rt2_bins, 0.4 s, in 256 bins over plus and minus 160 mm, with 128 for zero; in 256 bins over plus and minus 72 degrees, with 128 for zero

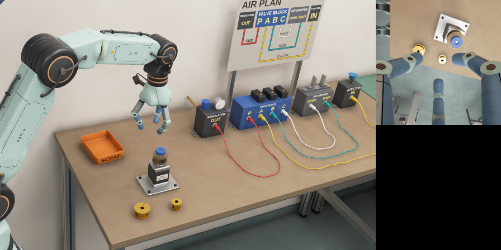R 493 122 1132, -1 0 -100, 97 -24 -1, 49, tips 0 -35 147, 27 16 147, -27 16 147. Base. Camera -137 -1049 2031, 45 70 -55, 87 -48 11

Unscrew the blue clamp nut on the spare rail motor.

0 147 134 119 128 128 70 186 128 130 128 127 127 128 129 127 128 128 128 128
